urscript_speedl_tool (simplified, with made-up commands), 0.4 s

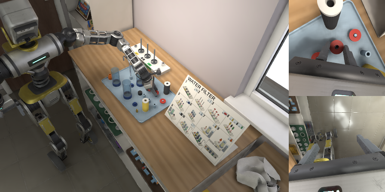R -608 813 582, 0 100 0, -67 0 -74, 110. L 77 1064 999, 45 89 -5, -9 0 -100, 38. Base. Camera 1111, 0 74 67, 100 0 0

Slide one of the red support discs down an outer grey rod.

right: speedl(in_tool([0.000, 0.000, 0.000, 0.00, 0.00, 0.00]), a=5)
right: rq_move(0)
left: speedl(in_tool([0.019, -0.150, -0.143, 0.06, -0.01, -0.11]), a=5)
left: rq_move(186)
set_base([0.000, 0.000, 0.000])
